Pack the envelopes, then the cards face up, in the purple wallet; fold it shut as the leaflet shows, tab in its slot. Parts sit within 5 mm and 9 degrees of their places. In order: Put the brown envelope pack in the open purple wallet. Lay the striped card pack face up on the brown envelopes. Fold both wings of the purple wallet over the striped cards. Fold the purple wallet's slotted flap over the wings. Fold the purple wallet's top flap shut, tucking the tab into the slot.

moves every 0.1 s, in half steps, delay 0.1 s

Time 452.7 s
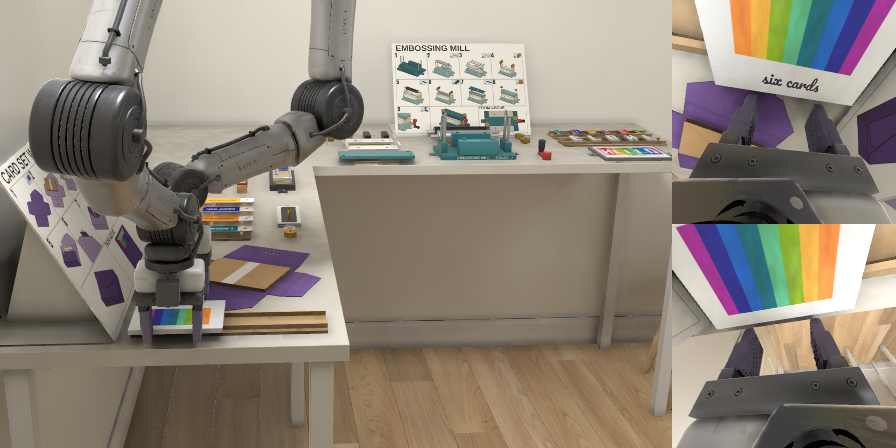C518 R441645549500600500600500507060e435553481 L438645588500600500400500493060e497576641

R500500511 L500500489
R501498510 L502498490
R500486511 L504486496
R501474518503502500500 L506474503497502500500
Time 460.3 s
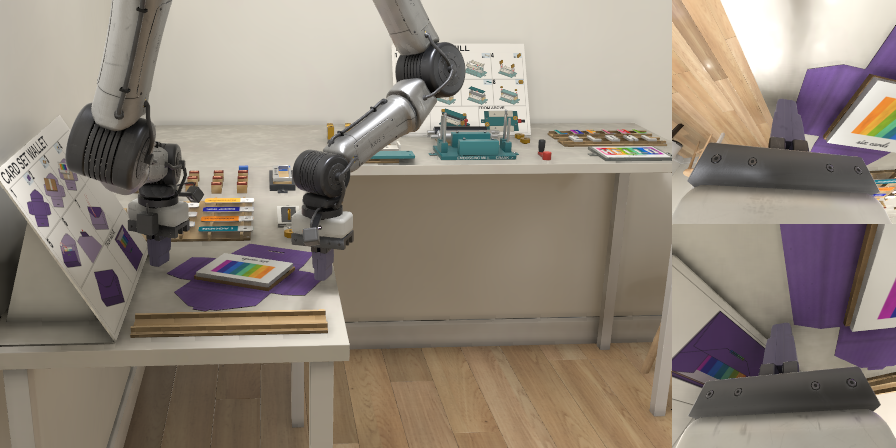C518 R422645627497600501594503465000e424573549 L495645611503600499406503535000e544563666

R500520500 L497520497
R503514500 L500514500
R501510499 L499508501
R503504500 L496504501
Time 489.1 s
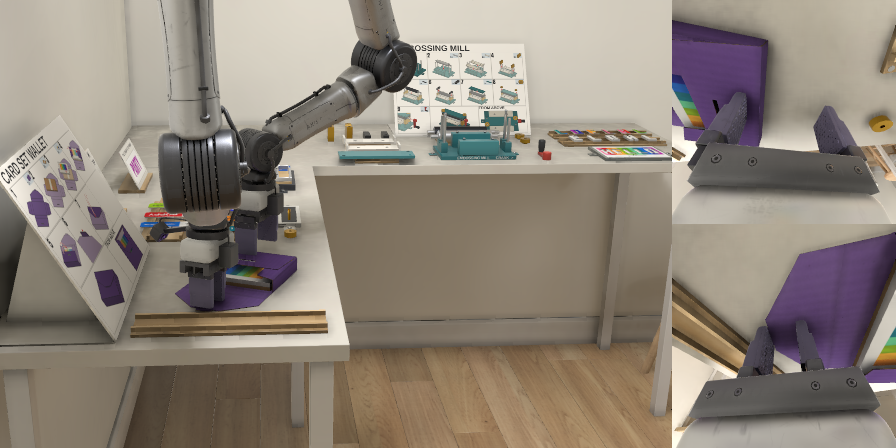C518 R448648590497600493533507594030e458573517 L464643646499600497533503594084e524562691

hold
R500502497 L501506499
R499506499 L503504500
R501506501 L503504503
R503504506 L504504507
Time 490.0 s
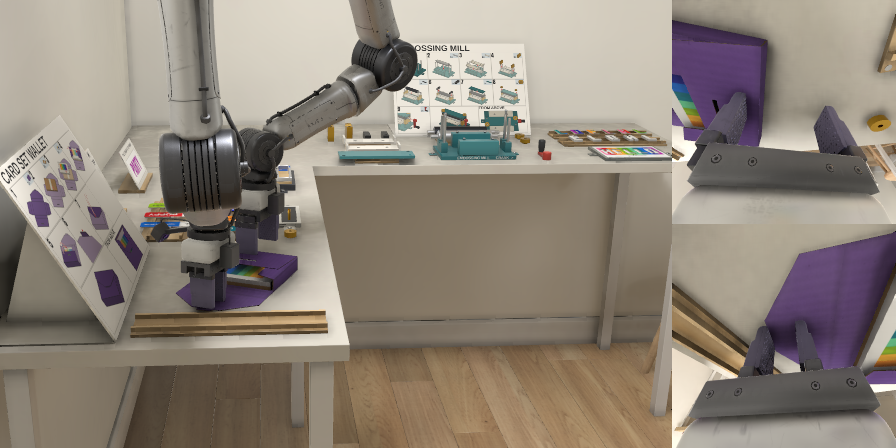C518 R449648591497600493533507594029e458573518 L465643647499600497534503594085e525562692

R501498507
R496492498501500499471 L504508504
R490486480504500499500
R483486458506500497500
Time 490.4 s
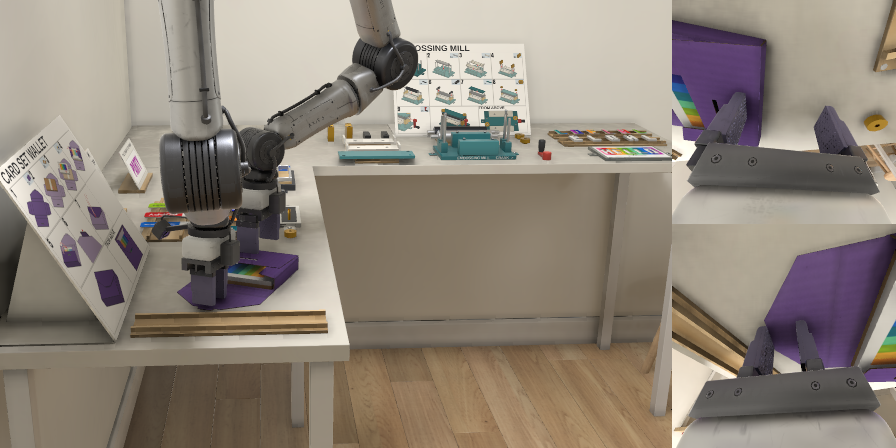C518 R448647592498600494533506594030e458574519 L465643648499600496533504594085e525561693

R486490456
R490496468503500500500
R494500481 L503508503
R494504484
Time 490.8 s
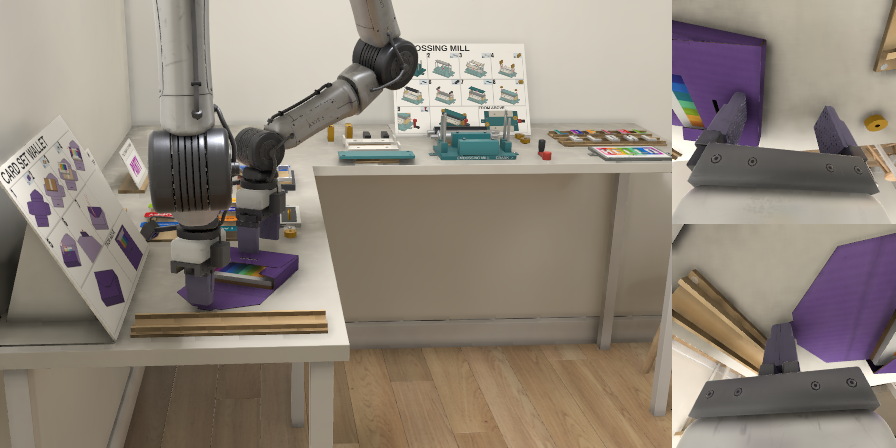C518 R446646585498600497533503594000e456571510 L465643648499600496533504594085e525561693

hold
hold
R501500499
hold
hold
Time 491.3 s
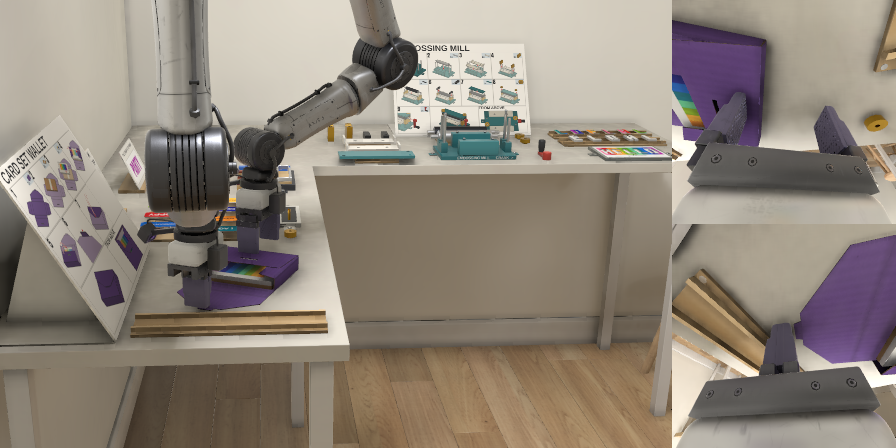C518 R445646583498600497533503594000e456570509 L465643648499600496533504594085e525561693

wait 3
R500506500501498499500
R500512500
R500516500
R500512500
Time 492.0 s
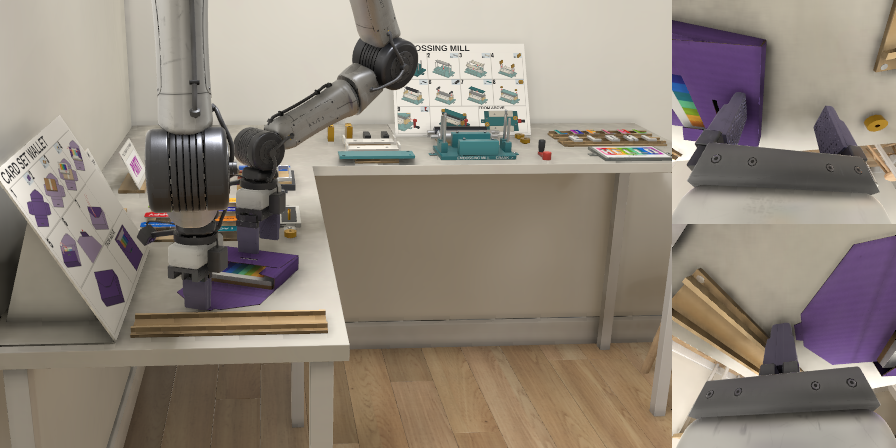C518 R445647583499600498532503595000e456571509 L465643648499600496533504594084e525561693

R500510500
R501506501e508502506
R503504506
R502504509
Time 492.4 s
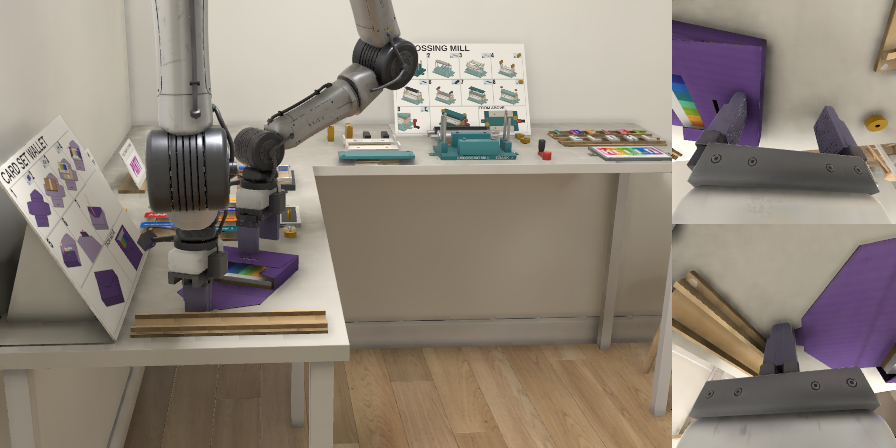C518 R445649583499600497532503595000e456571510 L465643648499600496533504594084e525561693

R505504512
R505502514
hold
R504502510
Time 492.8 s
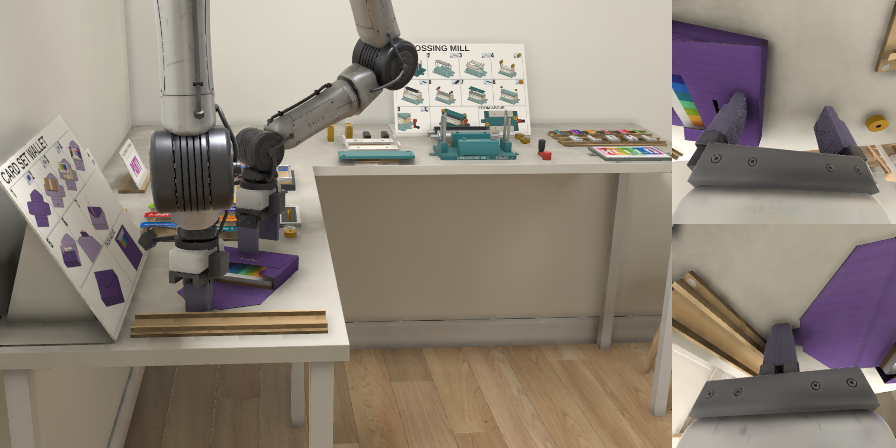C518 R445649584499600497532503595000e457571511 L465643647499600496533504594085e525561693

R502500509
R502498509
R502496509
R502494509
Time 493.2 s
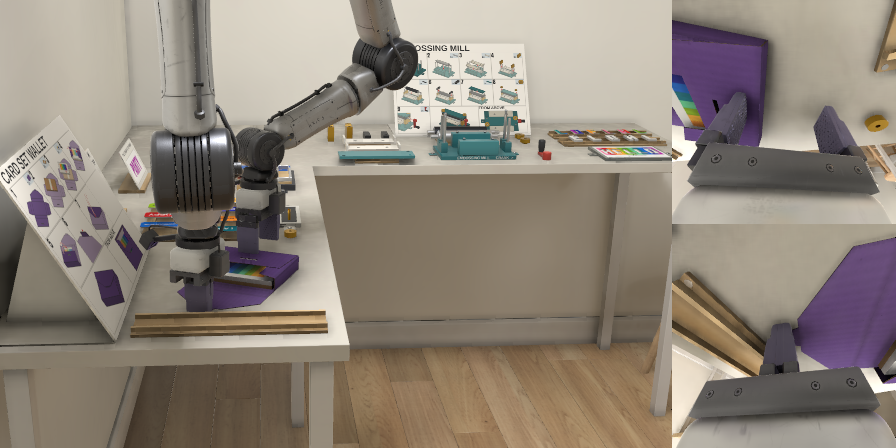C518 R446649584499600497532503595000e457571511 L465643648499600496533504594084e525561693

R504492507
R504492507
R504494507
hold
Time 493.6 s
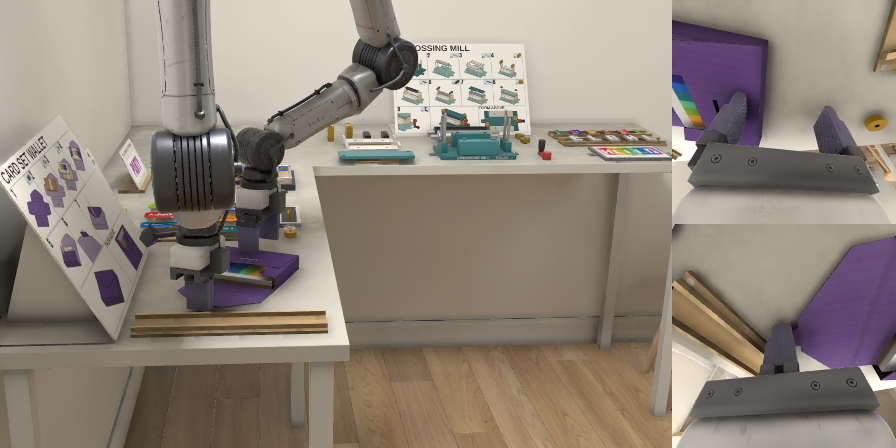C518 R446648584499600497532504595000e457571511 L465643648499600496533504594084e525561693

hold
hold
R503486506
R504474507
R504464510504500499500
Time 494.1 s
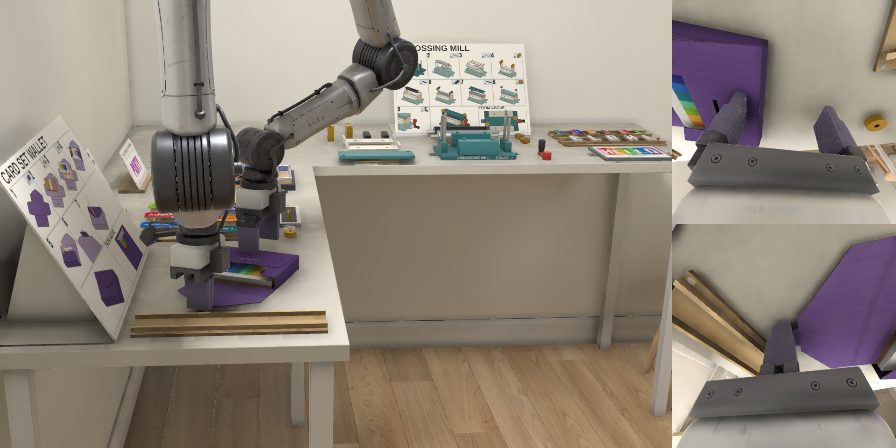C518 R446647584499600497532504595000e457571511 L465643648499600496533504594084e525561693

R504460513507500496500
R506456519510500496500
R508456523510500496500
R509456527509500498500
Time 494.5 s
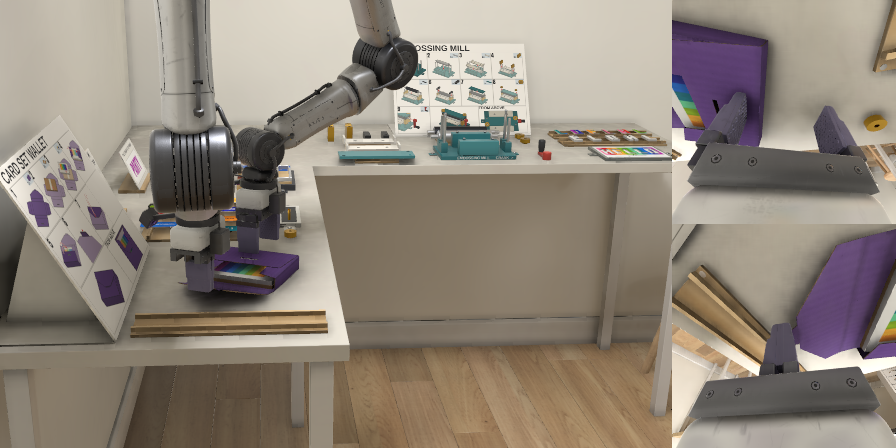C518 R446639586501600500532500595000e457570508 L465643648499600496533504594084e525561693

R510458532507500499500
R511462536
R509466530
R499478496
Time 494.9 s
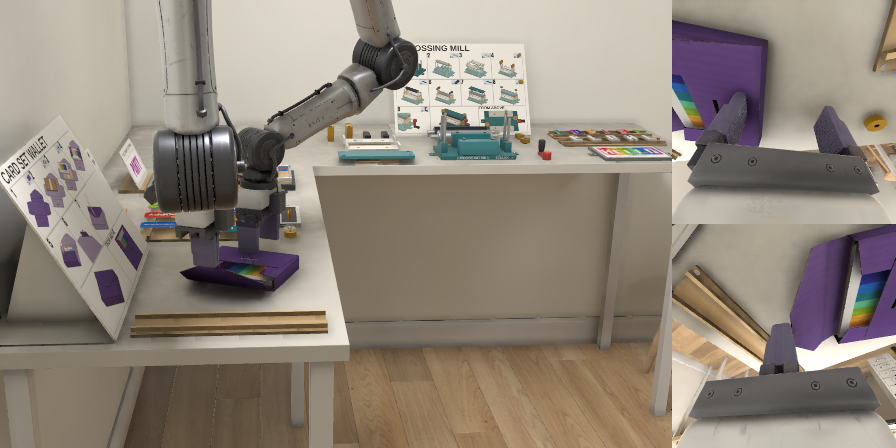C518 R448631592502600505532495595000e458571510 L465643648499600496533504594084e525561693

R488492460500500500530
R488516457501500499500
R495532483504500499500
R500544497504500499500
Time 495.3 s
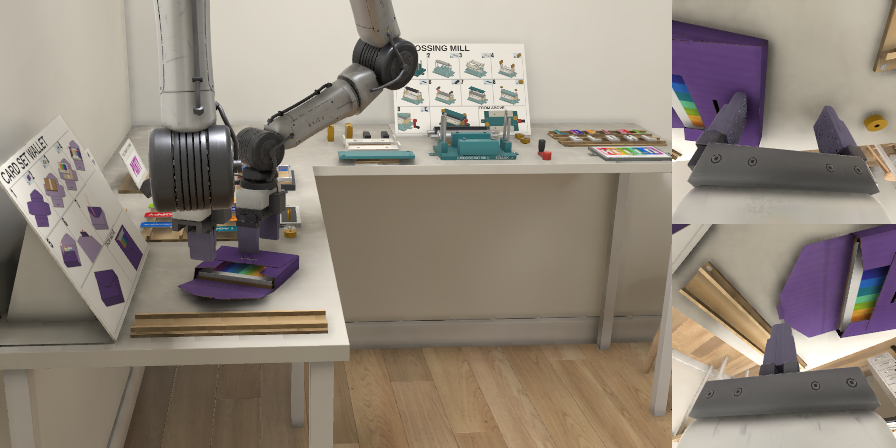C518 R447629588502600505532494594000e457569506 L465643648499600496533504594084e525561693

R499546496
R497530494501500499500
R499512499
hold
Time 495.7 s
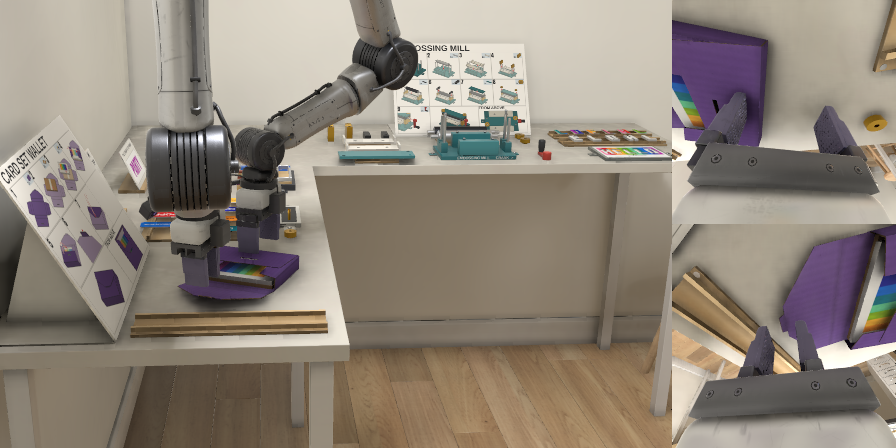C518 R447637588503600507532492594030e456569506 L465643648499600496533504594085e525561693

R500500500
hold
hold
R503516506
R504530510
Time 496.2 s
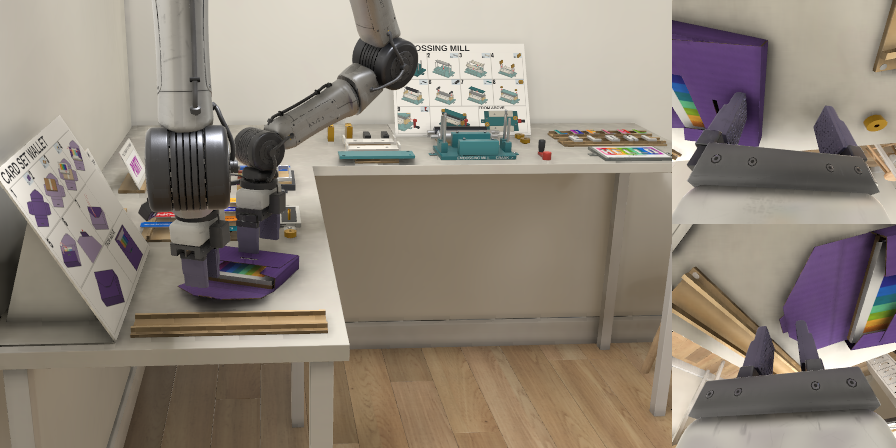C518 R447637588503600508532492594030e456569506 L465643648499600496533504594084e525561693

R504536513
R504532510e510506520
R504524507497500503500e512506519
R505518506494500503500
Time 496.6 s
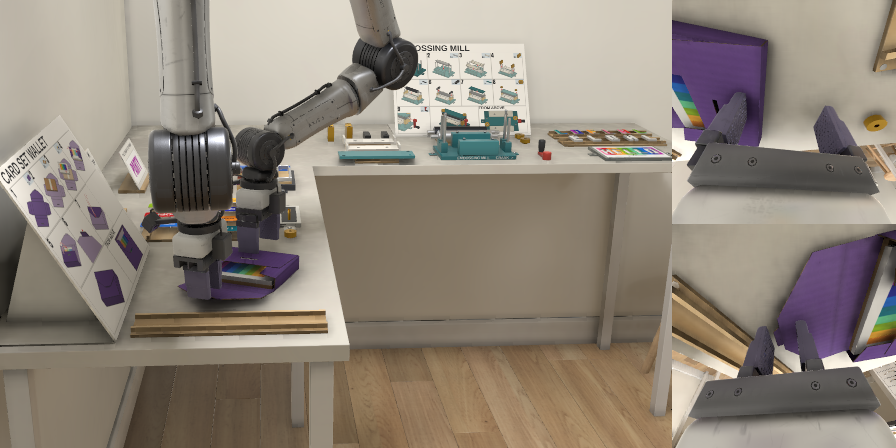C518 R447644590503600508532492594030e457571510 L465643648499600496533504594084e525561693

R501514504487500504500
R501514504481498506500
R501510507477500508500
R503506506479500506500
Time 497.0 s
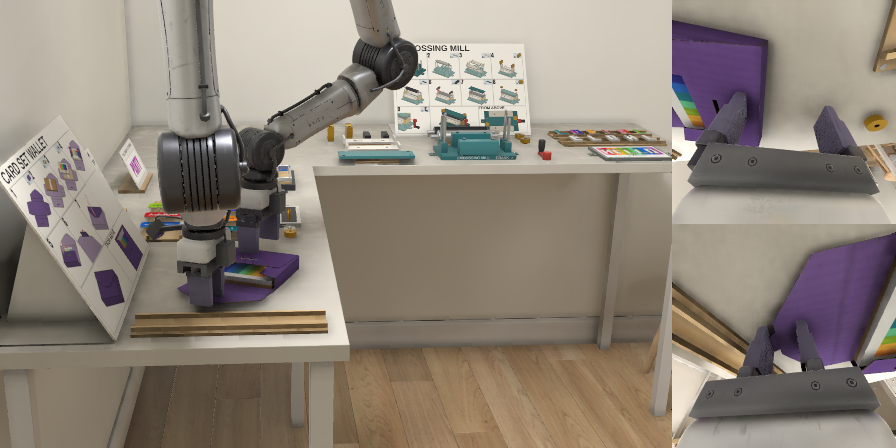C518 R448647591500600499532501595031e459573515 L465643648499600496533504594084e525561693

R501502507486500505500
R503502506491500502500
R502500509499500501500
R504502510504500499500
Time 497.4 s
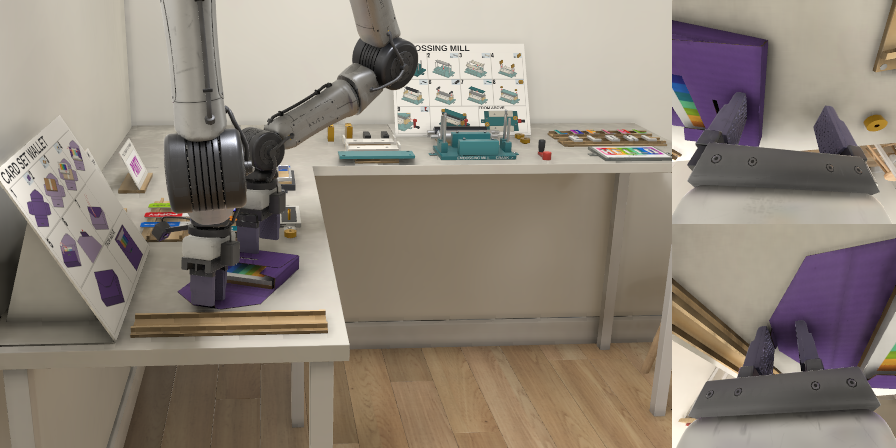C518 R448648592496599488532513594030e459574521 L465643648499600496533504594084e525561693

R505504512510500496500
R502504509514500495500
R504504510521500494500
R503504506523500492500
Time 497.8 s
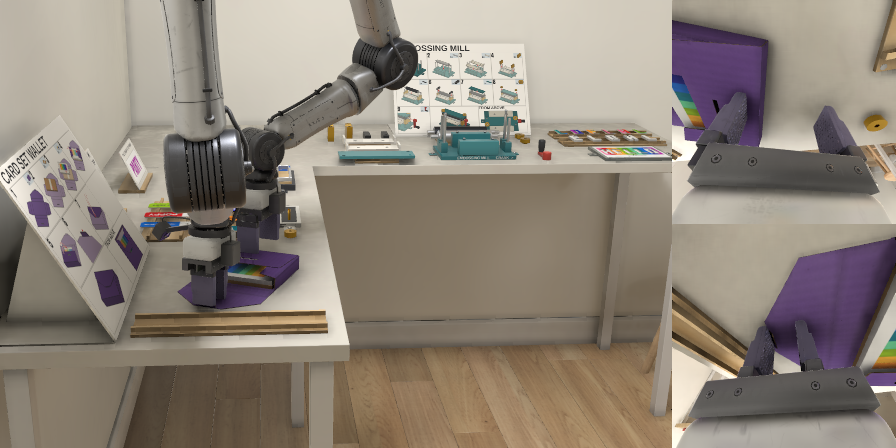C518 R449648593498600493532507594030e459574520 L465643648499600496533504594084e525561693

R501502501517500495500
R501502501510500496500
R500492500
R501480499500500500500
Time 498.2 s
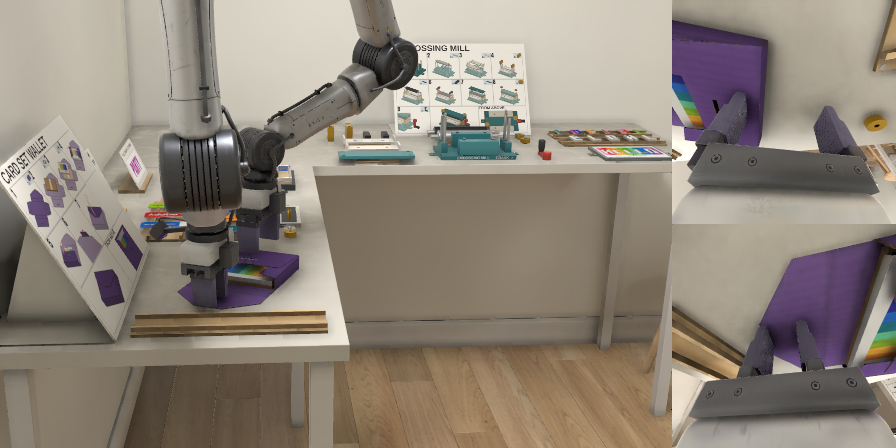C518 R449648594501600505532495595031e458573516 L465643648499600496533504594084e525561693

R500468497
R499462496497500500470
R496462490
R494468484
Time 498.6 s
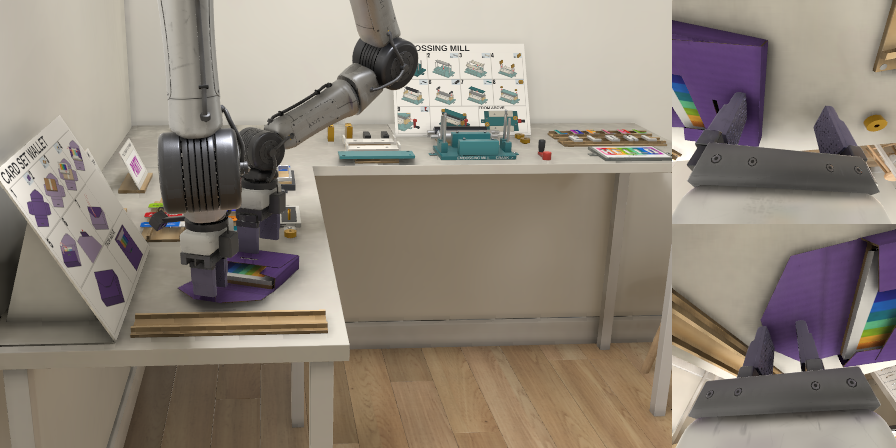C518 R449643594502600505532495595030e458572514 L465643648499600496533504594084e525561693

R491480473501500501500
R489490464504500499500
R489502458504500499500
R489512464506500497500e480486464
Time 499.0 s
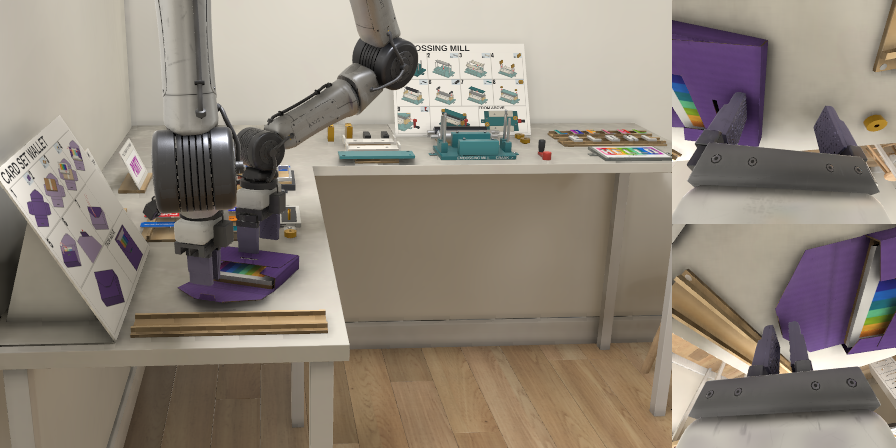C518 R447638589502600505532494595011e457570508 L465643648499600496533504594084e525561693

R494524479506500497500e468492477
R495528488504500499500e473498492
R499520499
hold
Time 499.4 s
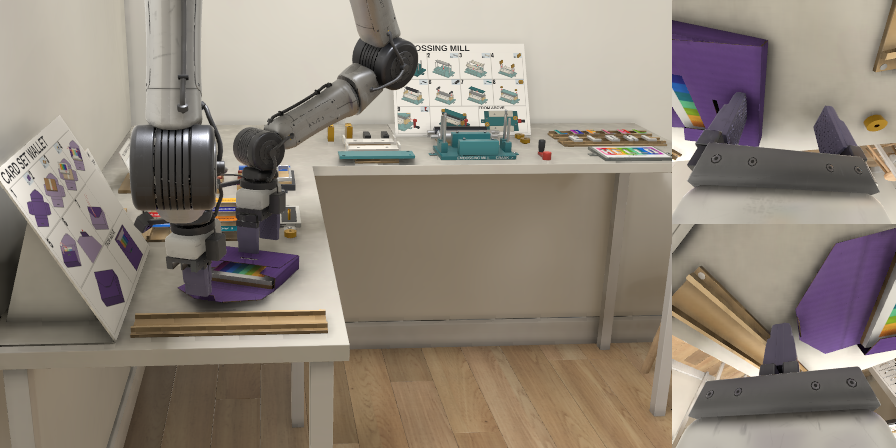C518 R446642584503600509532491594000e452568503 L465643648499600496533504594084e525561693

hold
hold
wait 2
R503522506503500500500
R507540513504500499500
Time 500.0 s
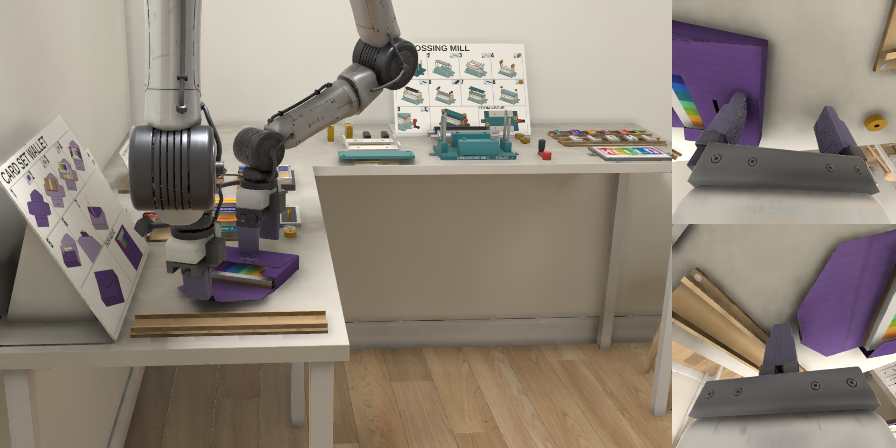C518 R446643584503600509532490594000e452569503 L465643648499600496533504594084e525561693

R506534516506500497500
R504512513
R503498506504500499500
R503490506504500499500
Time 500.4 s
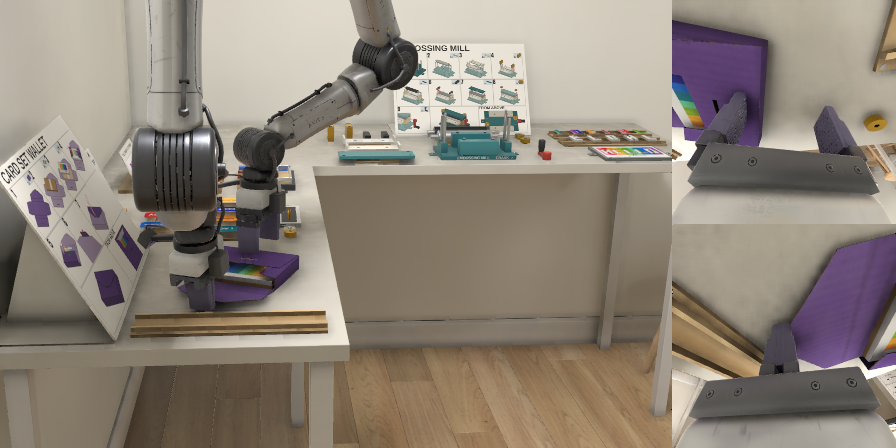C518 R447649587504599512532487594000e453570507 L465643648499600496533504594084e525561693

R504476510509500498500
R506460516510500496500
R510448526512500495500
R514442536510500496500
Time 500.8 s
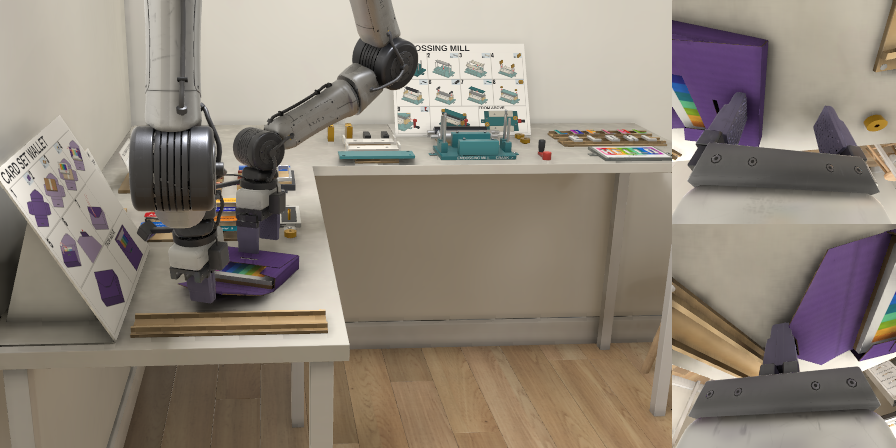C518 R447644588506598517532482593000e452569505 L465643648499600496533504594084e525561693

R520440555509500498500
R524442570507498499500
R526454579509500498500
R525466578509500498500
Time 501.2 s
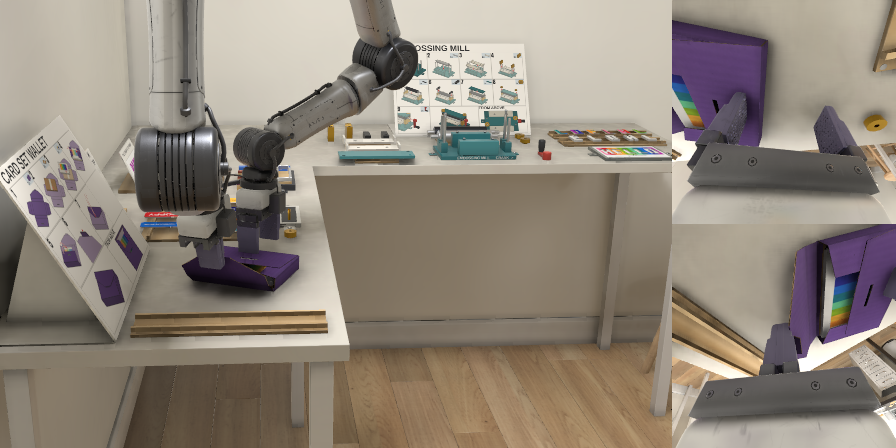C518 R451632598507597523531476592000e454570508 L465643648499600496533504594084e525561693

R524482573509500498500
R519494559507500496500
R501512504500500500500
R485524454493500501500
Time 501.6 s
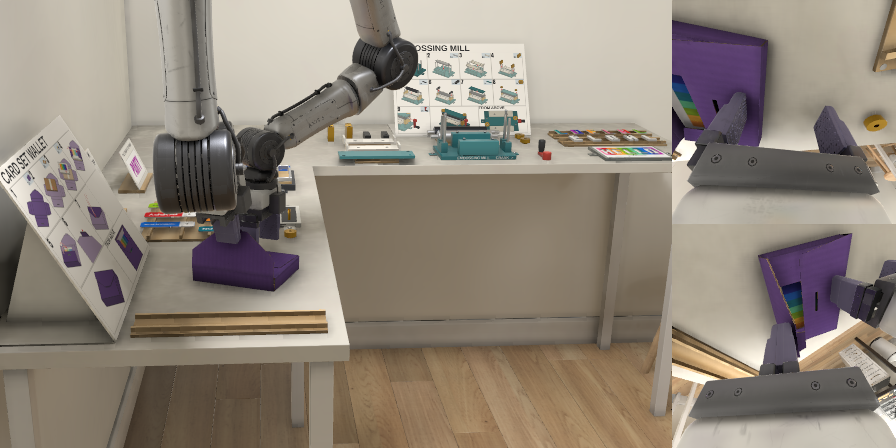C518 R456628613509596528531470591000e457574518 L465643648499600496533504594085e525561693

R484538444490500504500
R490540471491500502500e502498493
R499530496490500504500
R501516507487500504500
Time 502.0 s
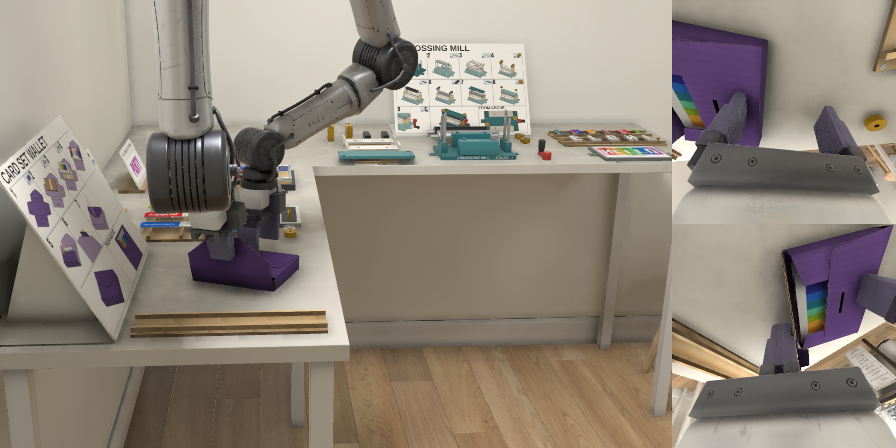C518 R453634605508597523531476592000e456573515 L465643648499600496533504594084e525561693

R506502521484500506500
R511494533481500506500
R514494539481500506500
R513498537481500506500
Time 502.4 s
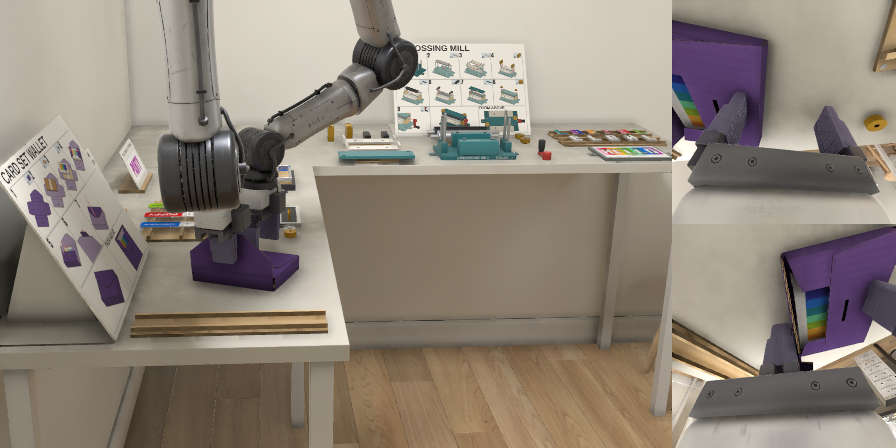C518 R454636609504599512532487594000e458575523 L465643648499600496533504594084e525561693

R511506533484500504500
R509514527489500502500
R508520520494500503500
R505522514
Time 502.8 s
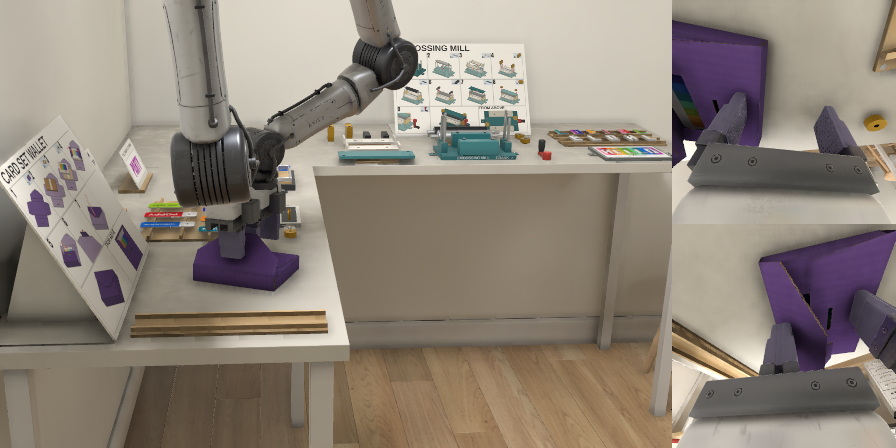C518 R456637616501600501532499595000e460576535 L465643648499600496533504594084e525561693

R501516504
R500510497
R497506494
R497506494
